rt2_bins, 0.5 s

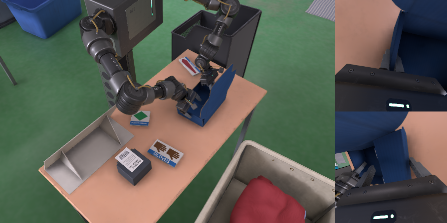R 504 -81 90, 26 43 -86, -1 -89 -45, 94. L 509 138 28, 46 -2 -89, -3 -100 1, 9. Base. Camera 935 -927 1252, -36 51 -78, 82 57 -1

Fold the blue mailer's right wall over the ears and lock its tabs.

0 127 128 130 136 131 129 78 128 128 128 128 128 128 241 128 128 128
